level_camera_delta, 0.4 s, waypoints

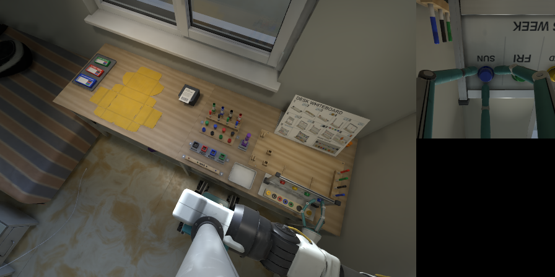R 570 1012 35, 45 -1 89, -78 -50 38, 34, tips 0 -23 199, 20 12 199, -20 11 199. Base. Camera 1176, -1 93 36, 100 1 0

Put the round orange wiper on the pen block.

R449478489498500494499t500500500i500500500m500499500 B500500500
